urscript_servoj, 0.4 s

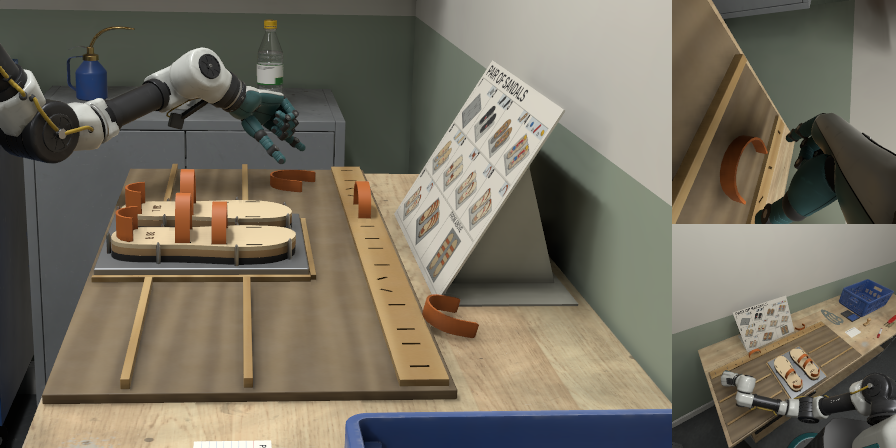R joints 29 1 72 -26 -51 -28, 638 -335 75, 23 -68 -69, 95 32 0, 63, tips 15 -6 124, 15 100 126, 7 43 74, -10 40 66, -21 39 60. Torso joints 444. Base. Camera -905 -1533 525, 78 55 -29, 58 -81 3
servoj([0.5122, 0.0147, 1.2636, -0.4601, -0.8886, -0.4844])
rq_move(88)
set_thumb([0.015, -0.006, 0.124])
set_index([0.015, 0.100, 0.126])
set_middle([0.007, 0.043, 0.074])
set_ring([-0.010, 0.040, 0.066])
set_little([-0.021, 0.039, 0.060])
set_torso([0.444])
set_base([0.000, 0.000, 0.0000])

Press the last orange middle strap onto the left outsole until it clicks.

servoj([0.4992, 0.0159, 1.2396, -0.4708, -0.8466, -0.4686])
rq_move(89)
set_thumb([0.015, -0.006, 0.125])
set_index([0.015, 0.099, 0.126])
set_ring([-0.010, 0.040, 0.065])
